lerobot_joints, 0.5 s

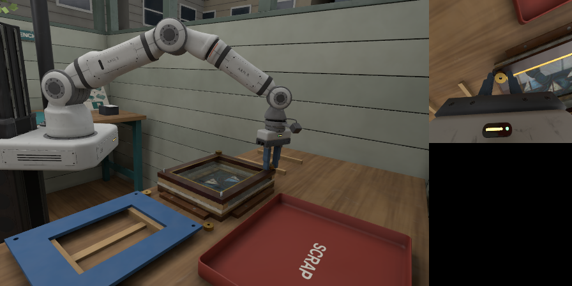R joints 12 59 62 0 59 51, 745 -140 78, 0 0 -100, -89 -46 0, 31. Torso joints 521. Base. Camera 466 -892 351, 11 96 -26, 99 -10 5
{"j1.pos": 11.6, "j2.pos": 59.4, "j3.pos": 62.0, "j4.pos": 0.2, "j5.pos": 58.5, "j6.pos": 50.9, "grip.pos": 28, "t1.pos": 520.8, "forward.pos": 0.0, "left.pos": 0.0, "turn_left.pos": 0.0}

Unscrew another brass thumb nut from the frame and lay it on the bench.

{"j1.pos": 11.6, "j2.pos": 59.3, "j3.pos": 62.2, "j4.pos": 0.0, "j5.pos": 58.5, "j6.pos": 120.2, "grip.pos": 28, "t1.pos": 520.9, "forward.pos": 0.0, "left.pos": 0.0, "turn_left.pos": 0.0}
